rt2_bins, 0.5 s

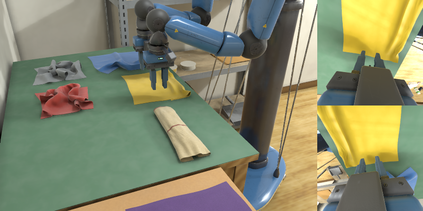R 413 -94 850, -1 0 -100, 100 -8 -1, 31. L 433 90 852, 0 0 -100, -100 9 0, 30. Base. Camera 767 962 1312, -31 -81 -50, -93 36 -2

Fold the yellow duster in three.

0 128 128 122 128 128 128 171 127 128 122 128 128 128 174 128 128 128
